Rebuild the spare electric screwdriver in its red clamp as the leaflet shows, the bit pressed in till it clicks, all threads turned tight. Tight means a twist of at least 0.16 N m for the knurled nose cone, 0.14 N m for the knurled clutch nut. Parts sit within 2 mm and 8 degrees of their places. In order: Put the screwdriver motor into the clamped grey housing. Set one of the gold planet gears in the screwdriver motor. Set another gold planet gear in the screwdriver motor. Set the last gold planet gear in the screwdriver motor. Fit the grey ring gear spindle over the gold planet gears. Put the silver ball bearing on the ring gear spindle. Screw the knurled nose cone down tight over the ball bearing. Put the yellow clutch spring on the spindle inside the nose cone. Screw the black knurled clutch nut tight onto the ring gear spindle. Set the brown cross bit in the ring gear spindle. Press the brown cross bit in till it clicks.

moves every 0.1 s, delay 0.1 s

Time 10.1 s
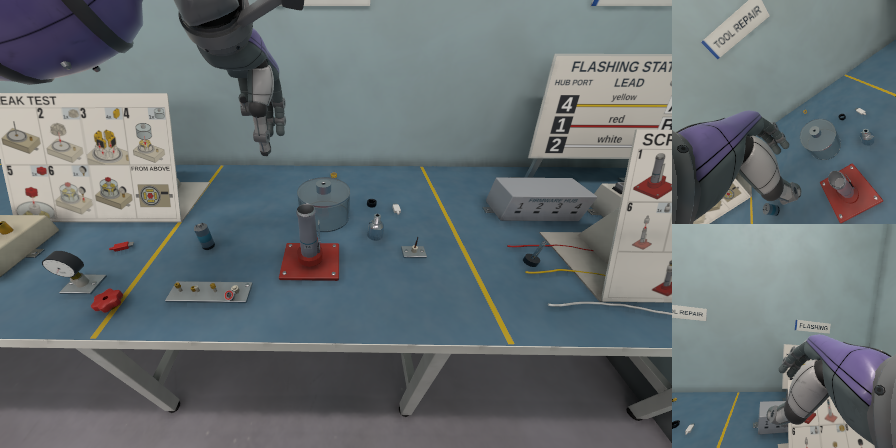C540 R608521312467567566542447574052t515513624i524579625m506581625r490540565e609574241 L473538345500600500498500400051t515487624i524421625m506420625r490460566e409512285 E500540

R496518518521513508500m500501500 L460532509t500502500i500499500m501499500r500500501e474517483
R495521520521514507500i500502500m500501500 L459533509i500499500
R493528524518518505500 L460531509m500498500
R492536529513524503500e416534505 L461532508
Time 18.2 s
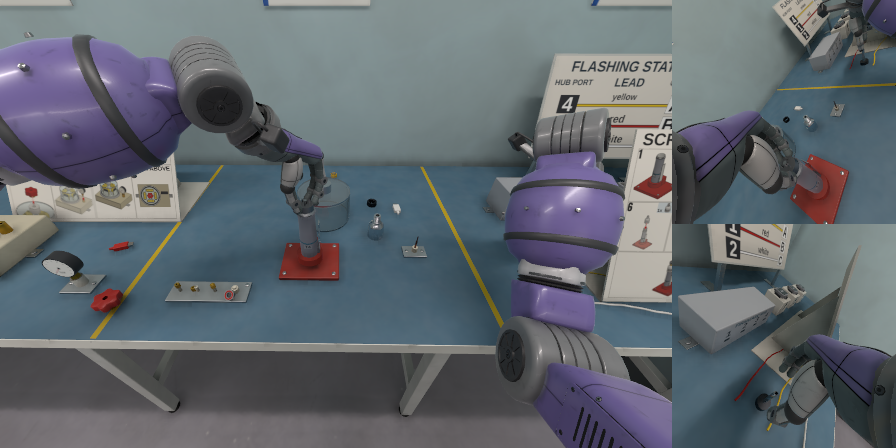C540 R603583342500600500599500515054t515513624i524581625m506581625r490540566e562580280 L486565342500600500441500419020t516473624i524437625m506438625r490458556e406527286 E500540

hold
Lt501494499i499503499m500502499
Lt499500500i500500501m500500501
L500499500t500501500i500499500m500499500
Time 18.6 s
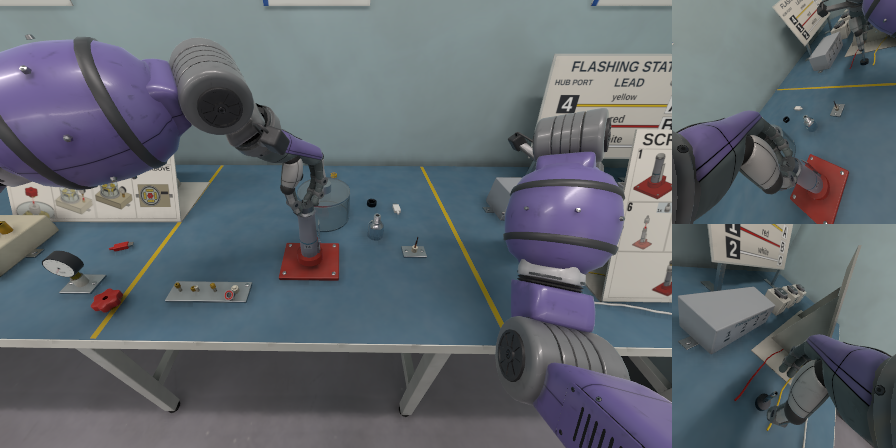C540 R603583342500600500599500515054t515513624i524581625m506581625r490540566e562580280 L486565342500600500441500419022t516474624i524437626m506438625r490458556e406527286 E500540

L500497500t500501500i500498500m500498500
L500493500t500502500m500497500
L499488499t500502500i500497500m500497500
L495484498t500508500i500491500m500490500r500501504e496489496
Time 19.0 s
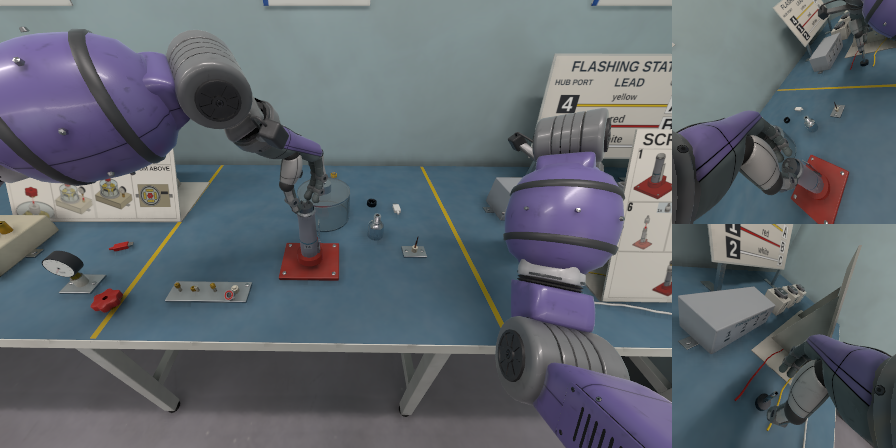C540 R603583342500600500599500515054t515513624i524581625m506581625r490540566e562580280 L486562341500600500441500419027t515476625i524434626m506435625r490458556e406526286 E500540

L489481496t500511500i500487500m500486500r500502506
L480484492t500508500r500502507
L474490490500499500500r500501506
L474495490i500498500
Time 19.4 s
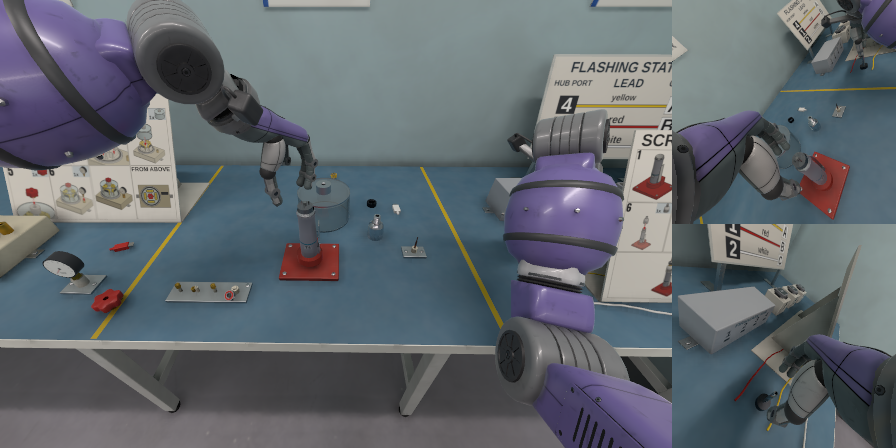C540 R603584342500600500599500515054t515513624i524581625m506581625r490540566e562580280 L480556339500600500441500419049t515485625i524422626m507422625r490460563e403523283 E500540

L480501492499499500500
L487506495
L494507498r500500501
L498504499
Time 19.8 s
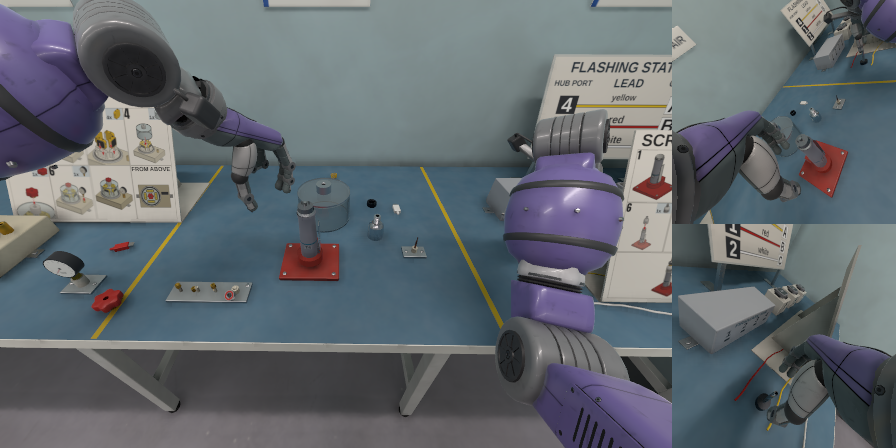C540 R603584342500600500599500515054t515513624i524581625m506581625r490540566e562580280 L472557336500600500442500418050t515486625i524421626m507421625r490460566e396524277 E500540

hold
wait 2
Li500498500m500501500
Lt500506501i498492501m499509497
Lt500515501i495483501m498526480
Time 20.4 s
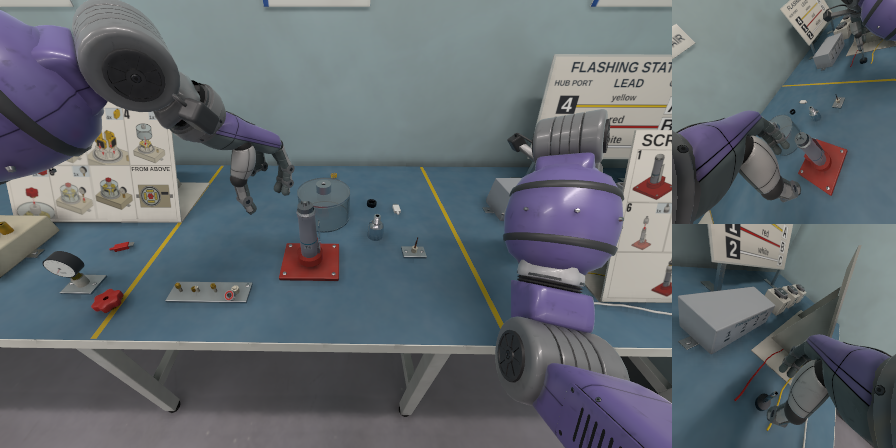C540 R603584342500600500599500515054t515513624i524581625m506581625r490540566e562580280 L472558336500600500442500418051t515486625i524419626m506422625r490460566e395525277 E500540

Lt500522499i494480499m499532462
Lt500519498i494484497m501522459
Lm501508472
Lm501501489
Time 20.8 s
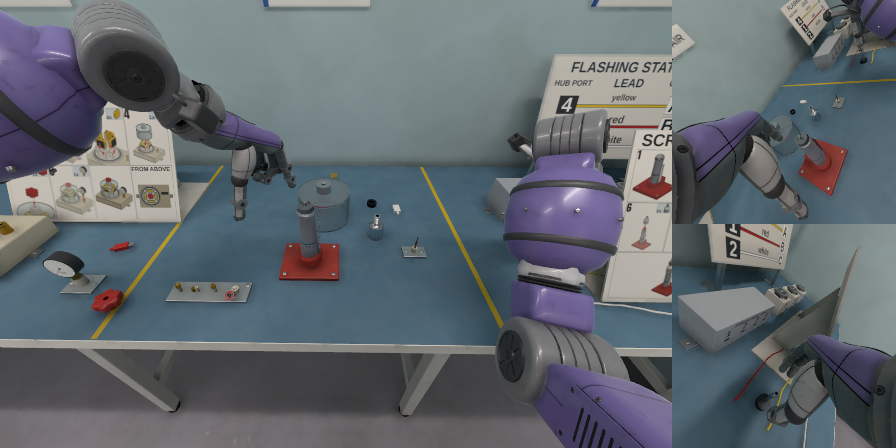C540 R603584342500600500599500515054t515513624i524581625m506581625r490540566e562580280 L472558336500600500442500418070t515510623i516396624m506456579r490460566e395525277 E500540

Lm500500496
Li499499500
hold
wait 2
L493502498500499500500t500491501i500504501
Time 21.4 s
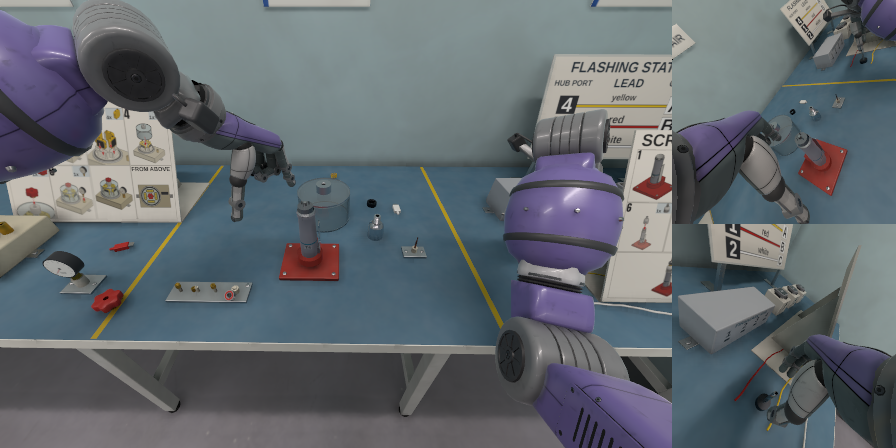C540 R603584342500600500599500515054t515513624i524581625m506581625r490540566e562580280 L472558336500600500442500418071t515512623i515396624m506456575r490460566e395525277 E500540

L486506495t500485501i500510501
L480513492500498500500t500486499i500512501
L475520490500498500500t500488492i500508498
L471527488500498500500t501487484i500509490
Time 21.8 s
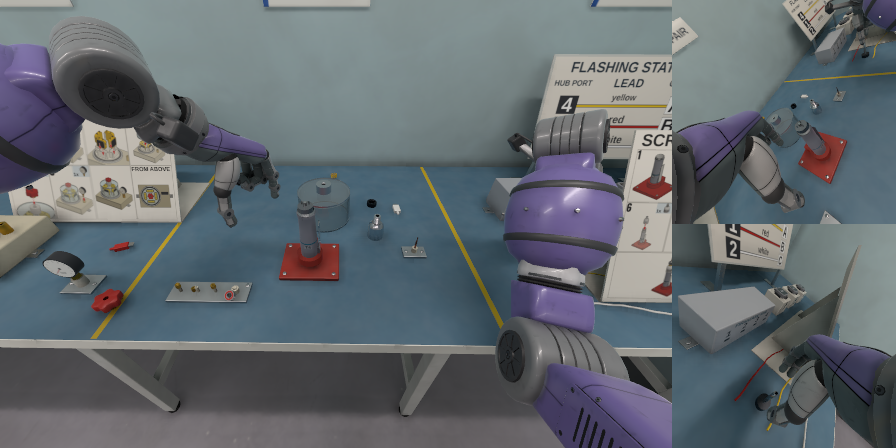C540 R603584342500600500599500515054t515513624i524581625m506581625r490540566e562580280 L465562334500600500444500417049t515496623i515409626m506456575r490460566e391526273 E500540

L468532487500498500500t500490485i500511483
L469533487500498500500t500490491i501510485e481508470
L469534488500498500500t500490497i501510492
L473532490t500497499i500501498
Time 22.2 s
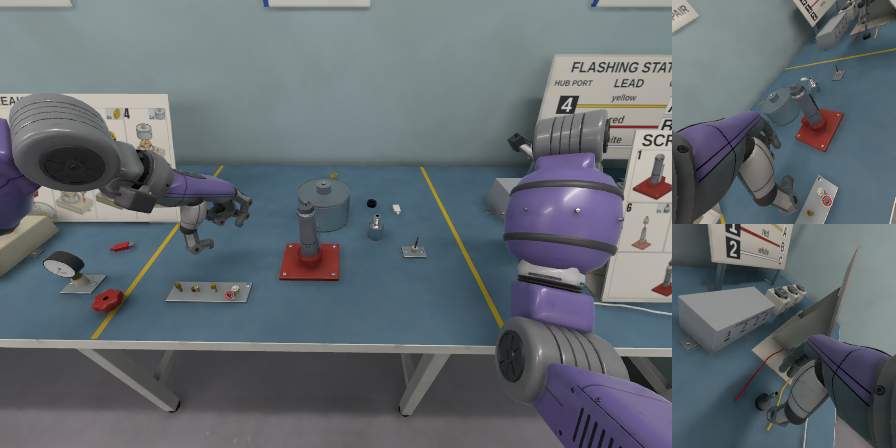C540 R603584342500600500599500515054t515513624i524581625m506581625r490540566e562580280 L450577328500600500447500415025t516480607i516424608m506456575r490460566e381532258 E500540

L477530491500499500500t500498499i500503499m500500498r500500499
L483525493i501505500m500500499r500499500
L489522495t501498500i501505500
L495516498
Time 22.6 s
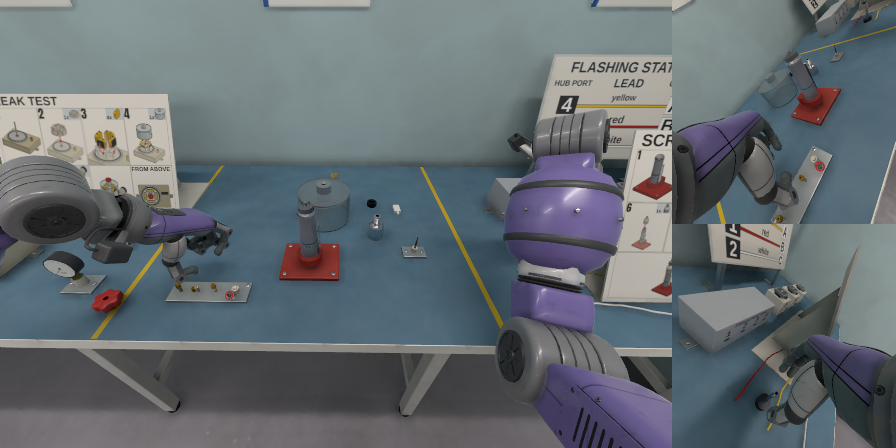C540 R603584342500600500599500515054t515513624i524581625m506581625r490540566e562580280 L442589325500600500448500415020t516478606i517429608m506456574r490459566e377535250 E500540

L498511500i500501500
L500506500t500498499i500503499m500500499r500500498
Lt500501500i500501500m500500501r500501500
Lt500499500i500499500
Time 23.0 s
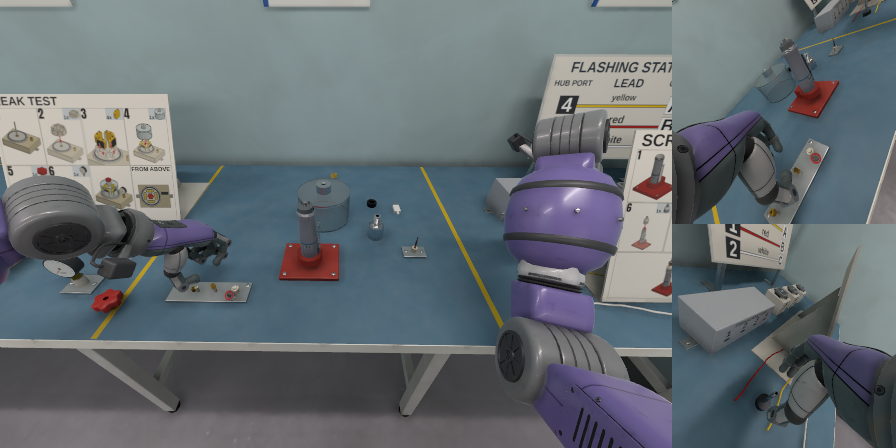C540 R603584342500600500599500515054t515513624i524581625m506581625r490540566e562580280 L442592325500600500448500415017t517476606i517431607m506456573r490459565e377536250 E500540

Lt500500501
L500500500t500498500i500503500
L500504500t500495500i500505500
L499508500t501495500
L499513501i501505500
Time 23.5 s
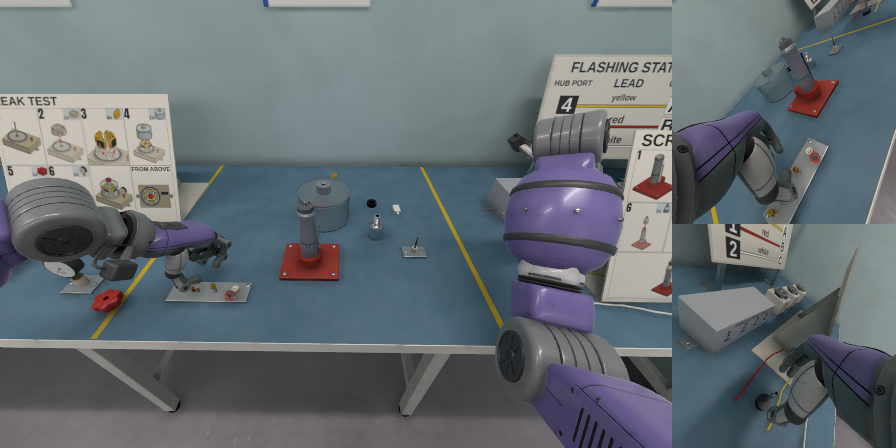C540 R603584342500600500599500515054t515513624i524581625m506581625r490540566e562580280 L442593324500600500448500415013t517473607i517434608m506456574r490460566e377536250 E500540

L500516500i501505500
L500517500t500499500i501505500
L500514500t500498500i500505500
L500509500t500497500i500505500
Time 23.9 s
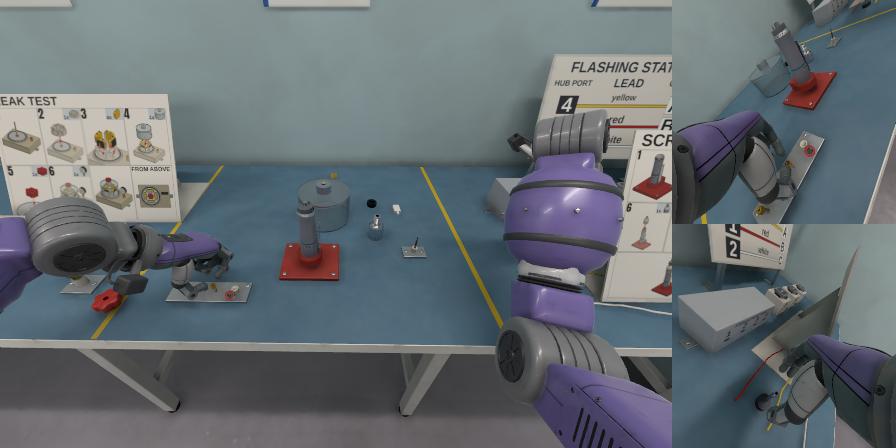C540 R603584342500600500599500515054t515513624i524581625m506581625r490540566e562580280 L442600325500600500448500415007t518470607i518440608m506456574r490460566e378539251 E500540

L500506500t500496500i500505500
Lt500496500i501505500
Lt500496500i501505500
Li501505499
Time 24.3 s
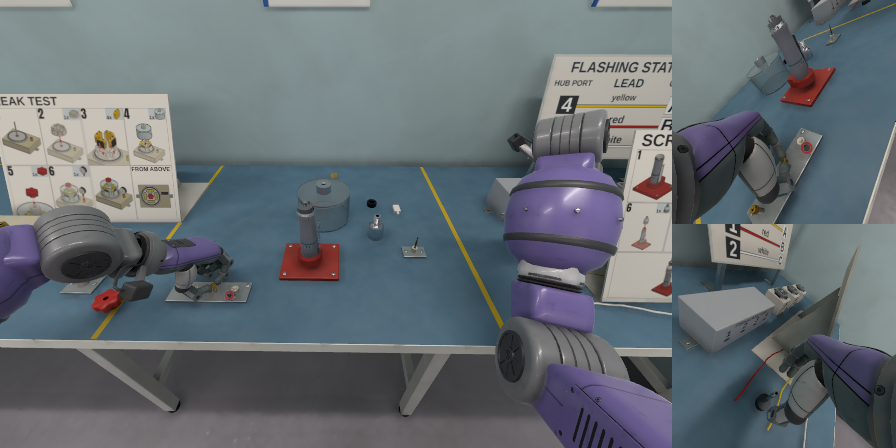C540 R603584342500600500599500515054t515513624i524581625m506581625r490540566e562580280 L442602325500600500448500415000t518465607i519445609m506456574r490460566e378539251 E500540

Lt500500498i500502498m500500499r500500499
Lt500500498m500500497r500499498
Lt500497498i500503499r500500497
L500499500m500500497r500500497
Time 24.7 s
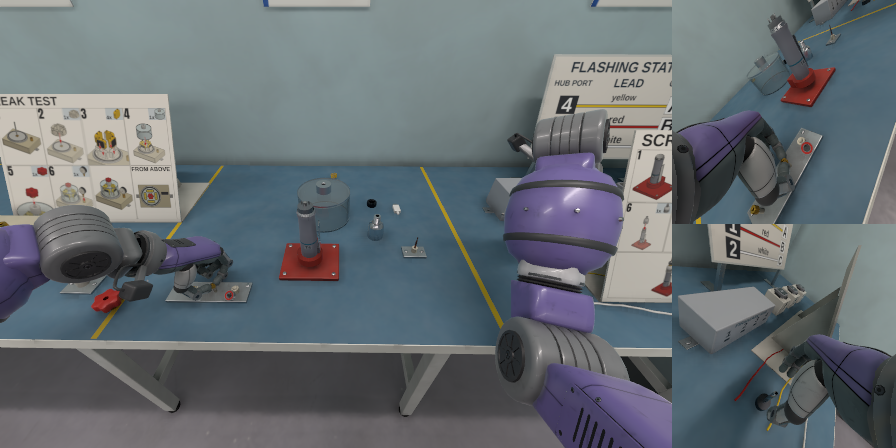C540 R603584342500600500599500515054t515513624i524581625m506581625r490540566e562580280 L442602325500600500448500415000t517466606i519446608m506456572r490460564e378539251 E500540

L500494500m500500497r500500497
L500488500
L503479501
L507471502
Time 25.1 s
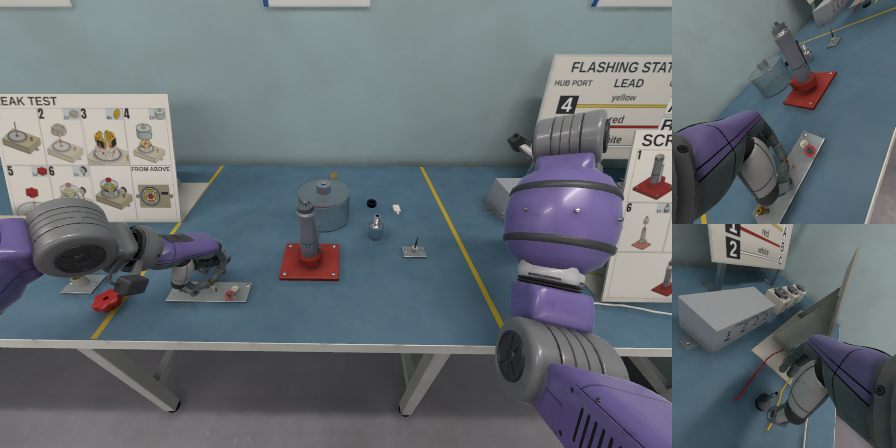C540 R603584342500600500599500515054t515513624i524581625m506581625r490540566e562580280 L442598325500600500448500415000t517465606i519447609m506456569r490460561e378539251 E500540

L515465505499504500500e504489512
L523462509499509500500
L530461512500514500500
L534463512500517500500
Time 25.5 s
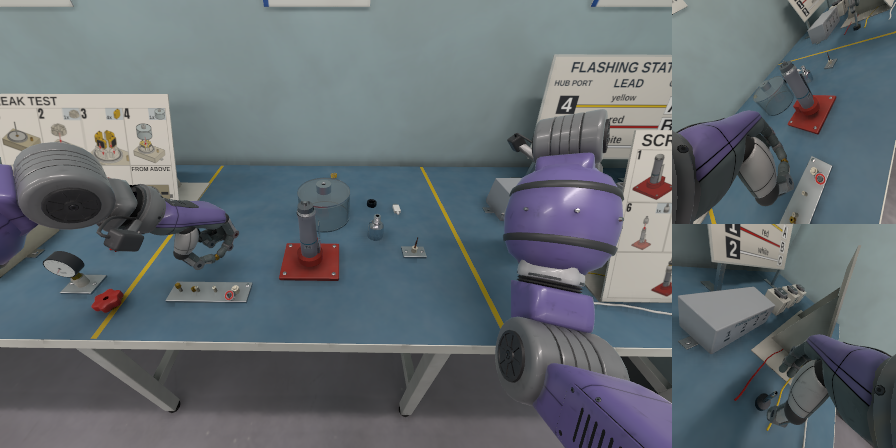C540 R603584342500600500599500515054t515513624i524581625m506581625r490540566e562580280 L451580328500600500438500422000t517465606i519447609m506456569r490460561e381534259 E500540

L537465513500519500500
L538467514500519500500
L540469515500518500500e529486536
L540472515500518500500
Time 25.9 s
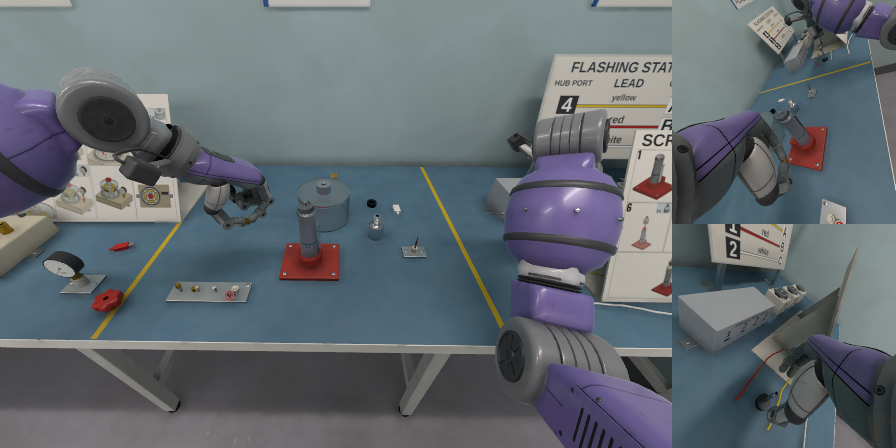C540 R603584342500600500599500515054t515513624i524581625m506581625r490540566e562580280 L468566334500600500419500442000t517465606i519447609m506456569r490460561e392530274 E500540

L539478514500518500500
L536484513500517500500
L530492511501514500500
L523500509501510499500
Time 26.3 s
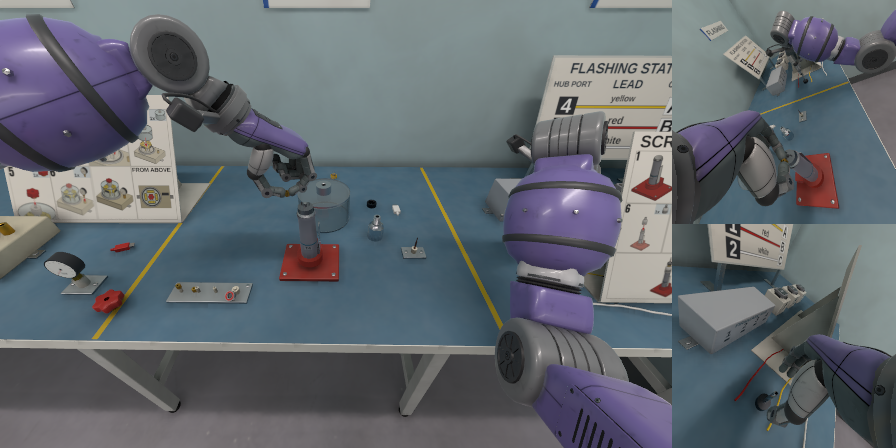C540 R603584342500600500599500515054t515513624i524581625m506581625r490540566e561581280 L483559339499600500407499464000t517465606i519447609m506456569r490460561e406527286 E500540

L512506505
L503509502500501500500t501498500i500503498m500500499r500499499
L500506500
L500502500
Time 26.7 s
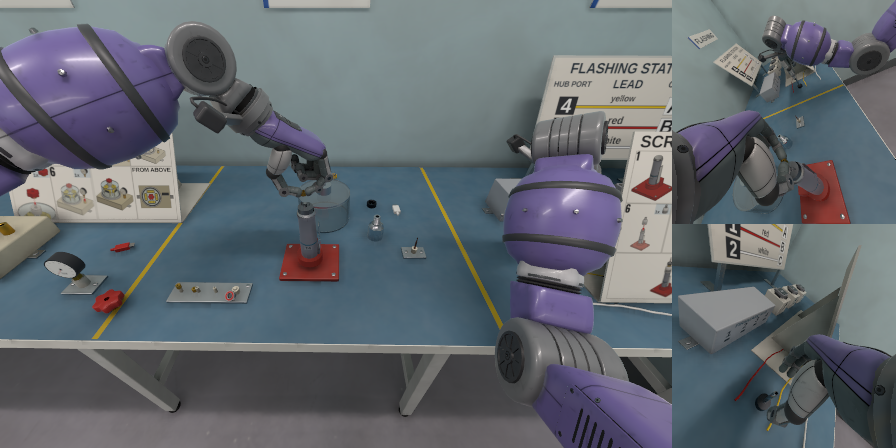C540 R603584342500600500599500515054t515513624i524581625m506581625r490540566e562581280 L487562341500600500405500468000t517466607i519447608m506456568r490459560e409529288 E500540

hold
hold
L500502500
L500504500
L499505500
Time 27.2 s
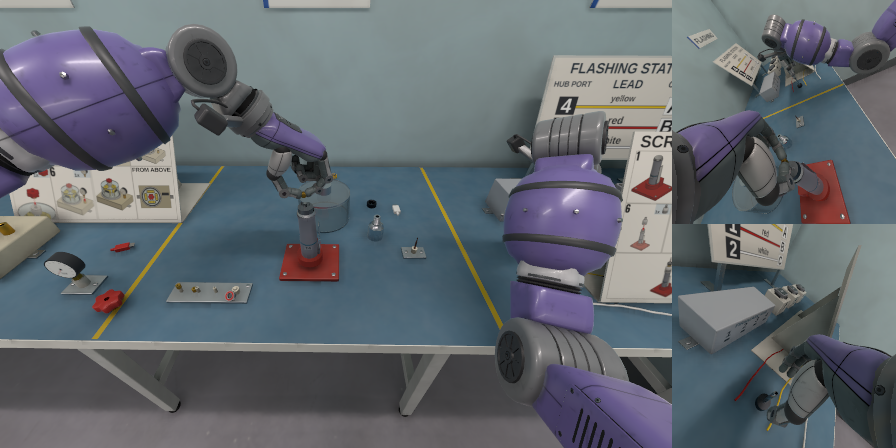C540 R603584342500600500599500515054t515513624i524581625m506581625r490540566e562581280 L487562341500600500405500468000t518466607i519447608m506456568r490459560e409530288 E500540

L499506500
L500506500
L500506500e498499499
L500505500
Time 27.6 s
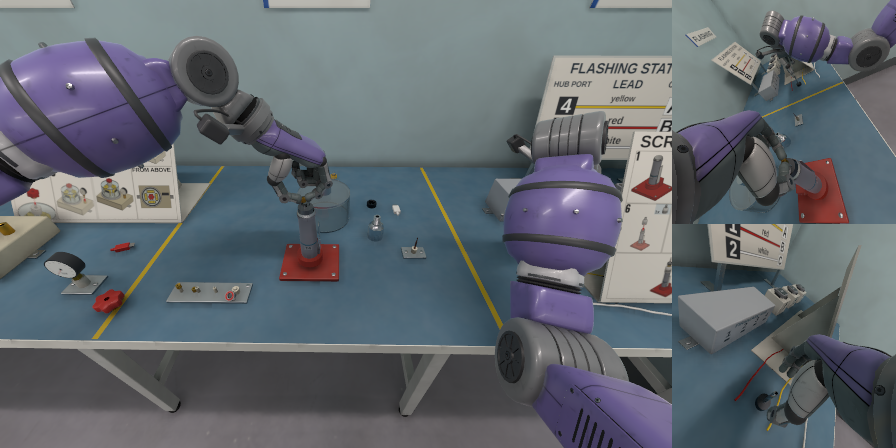C540 R603584342500600500599500515054t515513624i524581625m506581625r490540566e562581280 L486565341500600500405500468000t518466607i519447608m506456568r490459560e408530288 E500540

L500505500
L500505500
L500505500
L500504500
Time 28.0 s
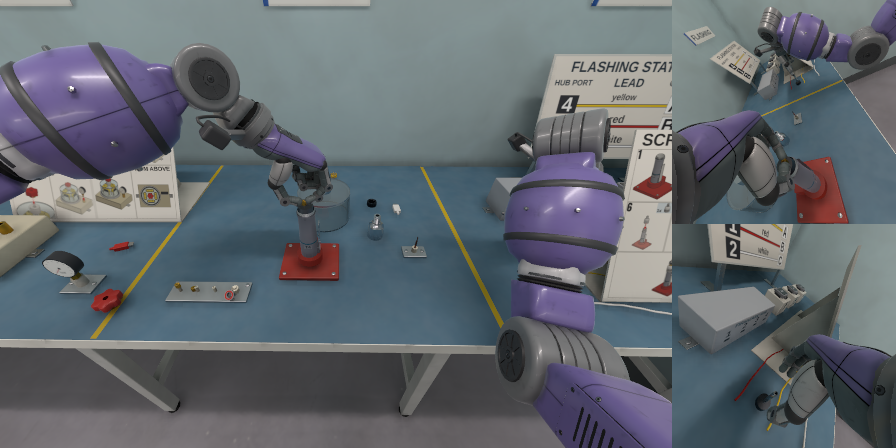C540 R603584342500600500599500515054t515513624i524581625m506581625r490540566e562580280 L486566341500600500405500468000t518466607i519447608m506456568r490459560e408530287 E500540

hold
hold
hold
hold
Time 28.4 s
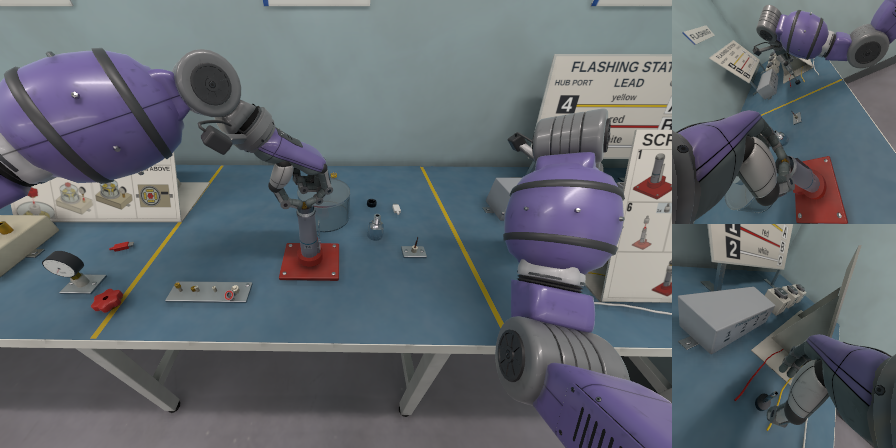C540 R603584342500600500599500515054t515513624i524581625m506581625r490540566e562580280 L486567341500600500405500468000t518466607i519447608m506456568r490459560e408530287 E500540

hold
hold
hold
Li500501499
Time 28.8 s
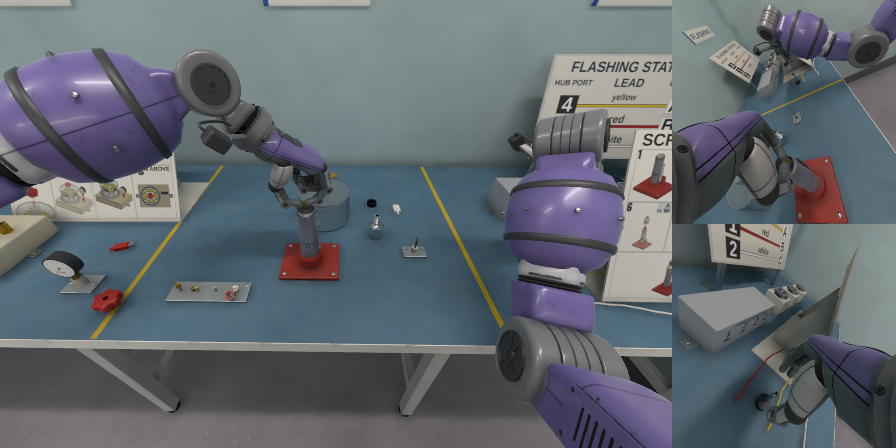C540 R603584342500600500599500515054t515513624i524581625m506581625r490540566e562580280 L486567341500600500405500468000t518466607i519447608m506456568r490459560e408530287 E500540

L499499500t500499500i500501500
Lt500501500i500499500
Lt500502500
Lt500502500i500498500
